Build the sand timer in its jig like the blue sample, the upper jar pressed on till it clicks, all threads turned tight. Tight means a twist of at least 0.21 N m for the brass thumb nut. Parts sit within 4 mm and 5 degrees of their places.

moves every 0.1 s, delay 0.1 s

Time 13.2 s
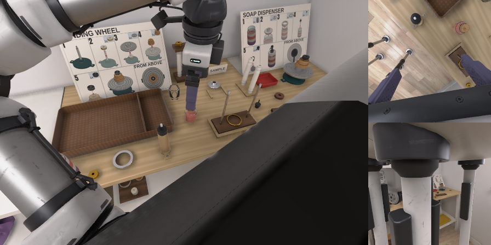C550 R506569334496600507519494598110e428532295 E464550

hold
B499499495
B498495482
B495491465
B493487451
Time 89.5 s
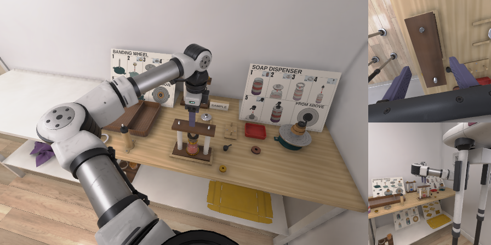C544 R509611373500600500524500597070e441566313 E513544

R520500483500512500500
R531500474500518500500
R539500467499523500500
R545502462499527500500e515503514
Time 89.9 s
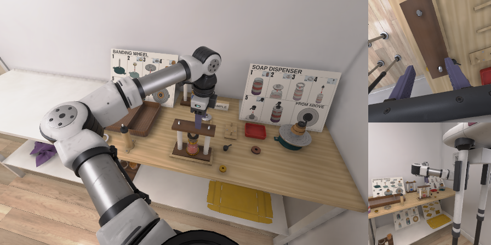C544 R517611366500600501540500592054e443565315 E513544

R546507461500529499500e517509516
R541520465500530499500
R535534470499530500500
R524548479499526500500
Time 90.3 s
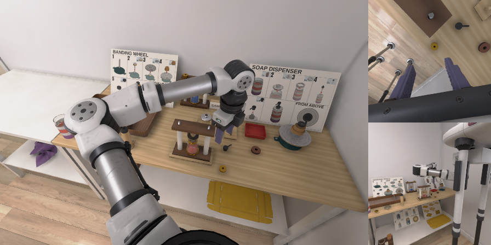C544 R536616350500600500575500567054e450569321 E513544

R513555488500522499500
R505556495500518499500
R501552498500515499500
R500540499500511500500
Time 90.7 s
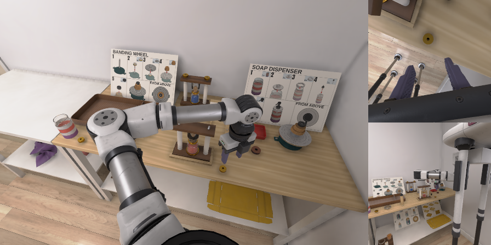C544 R543638344500600500593500537054e455580325 E513544

R500526500500507500500
R500512500
R500503500500501500500
R500500500
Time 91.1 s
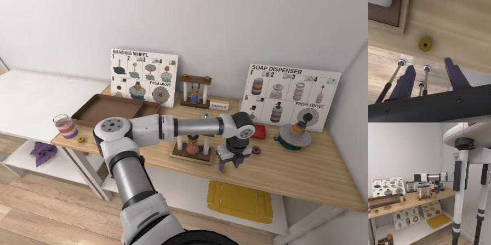C544 R543651343500600499597500525054e455586325 E513544

hold
R499501501
R497507507
R495515513501500500500
R495522514e499514498
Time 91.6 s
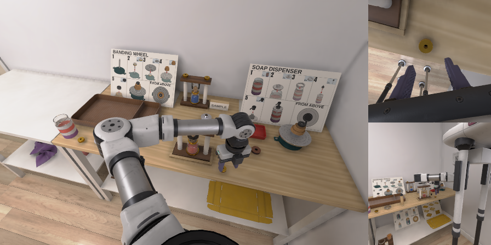C544 R542652345500600499597500525054e455586325 E513544

R496525512
R498523507
R499519502
R500511500
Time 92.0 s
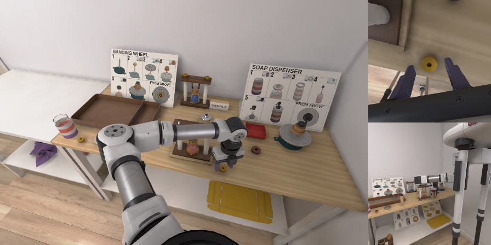C544 R541662350500600500597500525054e455592324 E513544

hold
hold
hold
R500500500500500499460
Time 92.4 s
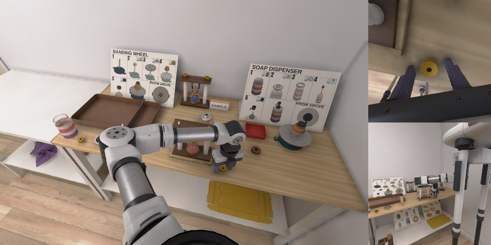C544 R540665350500600500597500525054e455593324 E513544

R500500500500500500460
R500500500500500500460
R500500500500500500460
R500500500500500500466
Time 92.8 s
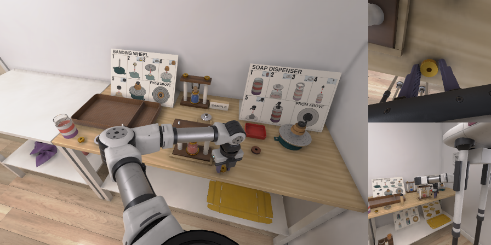C544 R540665350500600500597500525030e455593324 E513544

hold
R500493500
R500481501
R499467501
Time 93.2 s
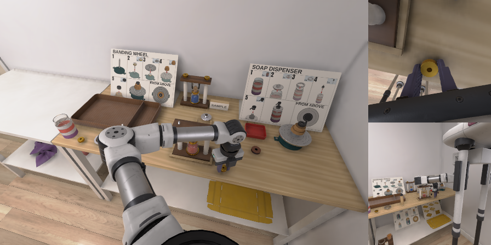C544 R541663350500600500597500525029e455593324 E513544

R499453500
R499444500
R500440500500500500500
R500439501e501472500
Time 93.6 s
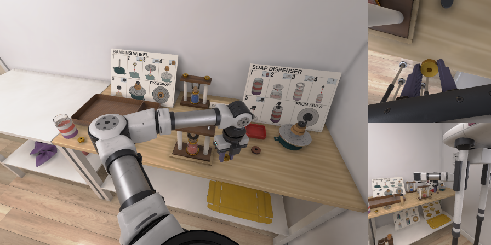C544 R540641350500600501597500525029e453583324 E513544

R499438501
R498444503500493500500
R497455508500482500500
R496469513499473500500
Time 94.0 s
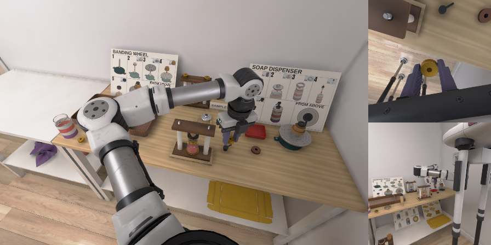C544 R540616351500600501595499532029e454570324 E513544

R495484516499466500500
R495495517500463500500
R494499517500463500500e500495499
R493500517500463500500e501497500
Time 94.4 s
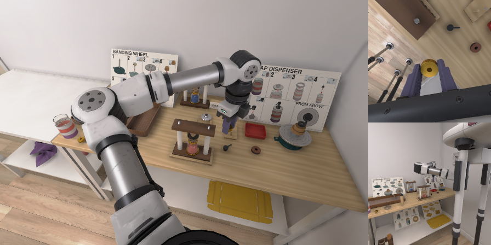C544 R538610357501600500566499575029e454562323 E513544

R494500517500462501500
R494500517500462501500
R494501517500462500500
R495505515500466500500
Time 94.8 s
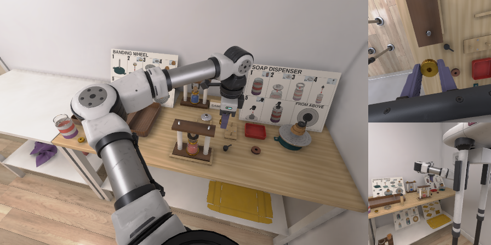C544 R535610365500600500515500599029e455560323 E513544

R496510512500472500500
R497509509501481500500
hold
hold
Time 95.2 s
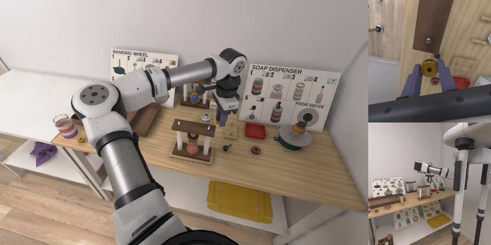C544 R533613370501600501478499598029e455559323 E513544

R501500500500500500500
hold
R500500500
R494500499
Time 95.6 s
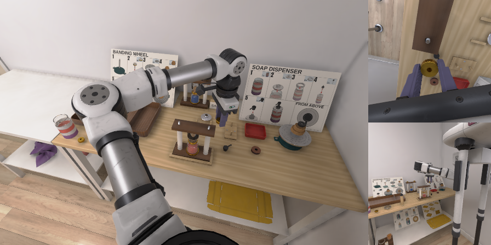C544 R533613370501600501478499598029e456559323 E513544

R485502498499500500500
R480504498
R480505499
R485506499
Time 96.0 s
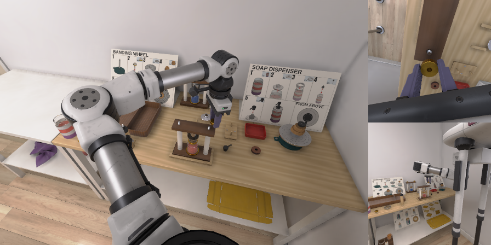C544 R527614369501600500478500598029e452560320 E513544

R493507499
R498508500e499507501
R500508500
R500508500
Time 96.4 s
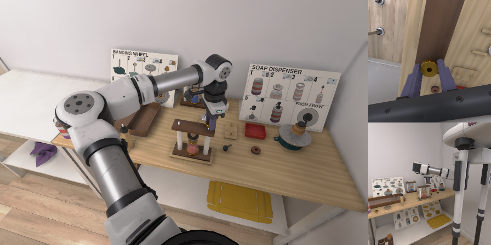C544 R524618369500600500478500598029e449562318 E513544

R500507499
R500505499
hold
hold
R500503499499500501506e502495500
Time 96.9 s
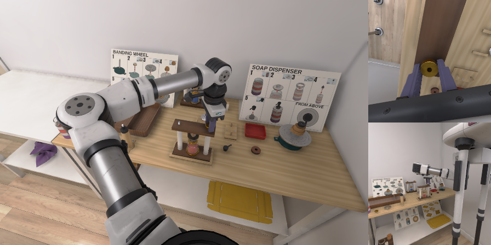C544 R524620369500600500478500598029e448563319 E513544

Re504483498
R500503499499500500500e505475496
Re506472495
Re508472495
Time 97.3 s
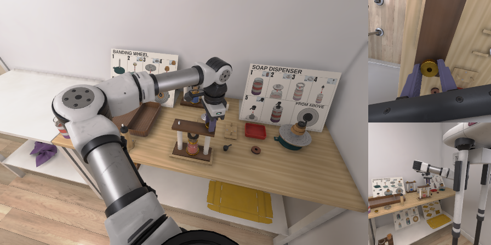C544 R524619369500600500478500598029e450556318 E513544

R500503499499511500500e506482497
R500503499499533500500
R500503499499549500500
R500503499499555499500
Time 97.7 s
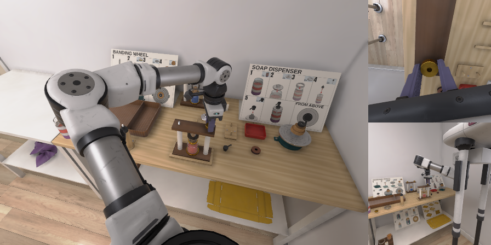C544 R524620369500600500500500600029e451549316 E513544

R500503499499556499500
R500503499499556499500
R501503500499557499500
R501503500499557499500
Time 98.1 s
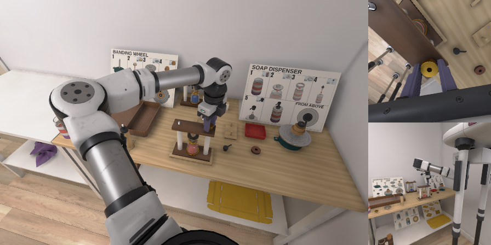C544 R524620369500600499574501567029e450555318 E513544

R501503500499556499500
R501503500500556499500
R501503500500557498500
R501503500499557498500e499507501
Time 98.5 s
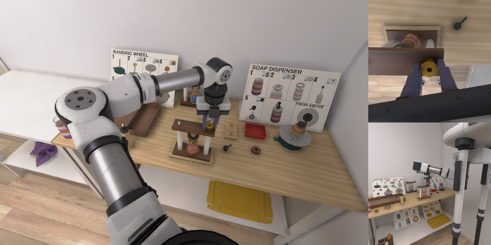C544 R524620369499600499599501489029e450560319 E513544

R501503500499556498500
R501503500499556498500
R502502500499557498500
R502502499499557498500
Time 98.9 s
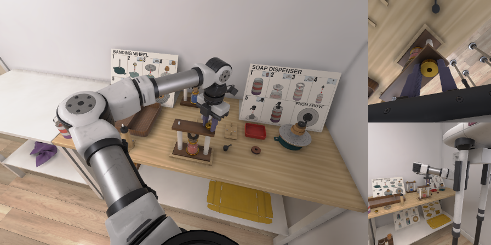C544 R523620369499600499558500419029e449563319 E513544

R502502499499556498500
R501502499499556499500
R501502499499557499500
R502502499499557499500
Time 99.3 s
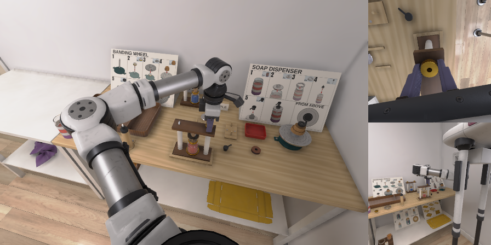C544 R523620369499600500478500402029e449567319 E513544

R502502499498557499500
R501502499498556499500
R501502499499556498500
R501502499499557499500
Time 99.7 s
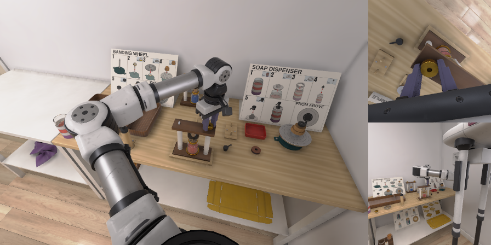C544 R523620369499600499412499452029e449570320 E513544

R501502499499557499500
R501502499499556499500
R501502499499556499500
R501502499499557498500e501515502
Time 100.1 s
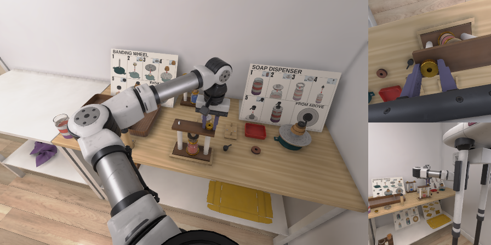C544 R524620369499600499406499534029e449572321 E513544

R499502498499545498500e501518502
R499502498499522499500
R499502498499506500500
hold
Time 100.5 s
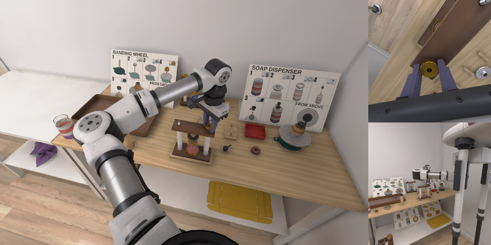C544 R524621369499600500442500582029e449578321 E513544

hold
R499503499499500500510
R499503499499500500508
hold
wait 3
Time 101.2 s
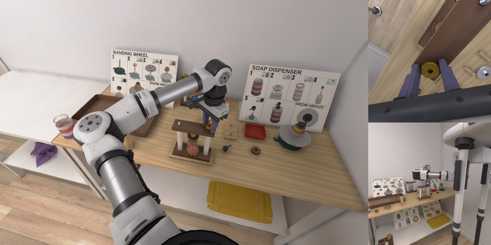C544 R523621369499600499443500582037e449578321 E513544

R501498501500491500500
R502498501500469500500
R502500501500452500500
R500500500500446501500
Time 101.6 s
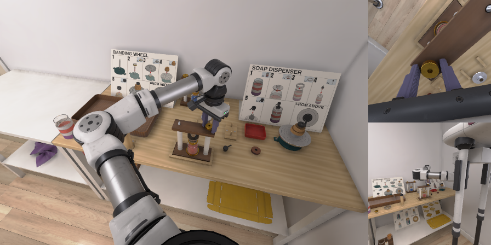C544 R524621369500600499427501568037e449578321 E513544

R500500500500445501500
R500500500500444501500
R500501500500444501500e499499499
R500500500500445501500
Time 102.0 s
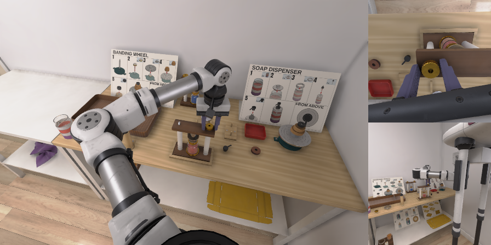C544 R524621369500600499400500492037e449575321 E513544

R500500500500445501500
R500500500500445501500
R500500500500445501500
R500500500500445501500
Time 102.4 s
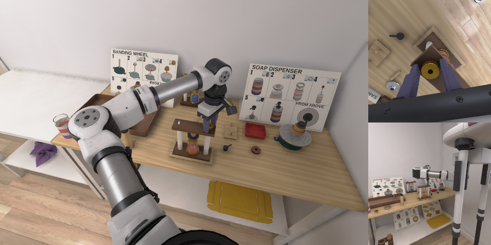C544 R524620369500600499448499415037e449572320 E513544

R500500500500444501500
R500500500500444501500e499497499
R500500500500445501500
R500500500500445500500
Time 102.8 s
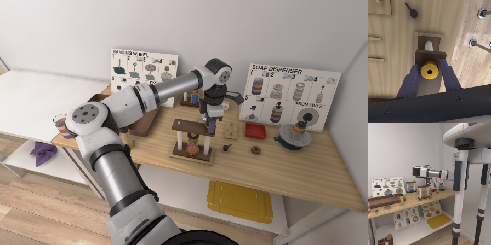C544 R524620369500600499519499402037e449570320 E513544

R500500500500445500500
R500500500500445501500
R500500500500445501500
R500500500500445501500
